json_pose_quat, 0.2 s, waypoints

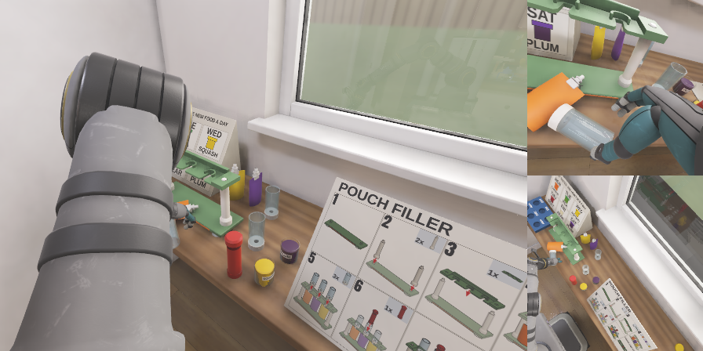R 381 446 72, 5 42 -90, 87 -46 -17, 60, tips 12 3 105, 18 75 105, 3 75 105. Base. Camera 109 -46 532, 69 51 -51, 61 -79 4
{"arm": {"position": [0.381, 0.446, 0.072], "rotation": [0.176, -0.844, -0.490, -0.129], "gripper": 0.060, "thumb": [0.012, 0.003, 0.105], "index": [0.018, 0.075, 0.105], "middle": [0.003, 0.075, 0.105]}, "base": [0.000, 0.000, 0.000]}

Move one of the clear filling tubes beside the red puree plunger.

{"arm": {"position": [0.381, 0.450, 0.063], "rotation": [0.179, -0.843, -0.489, -0.131], "thumb": [0.012, 0.002, 0.105], "middle": [0.003, 0.076, 0.105]}}
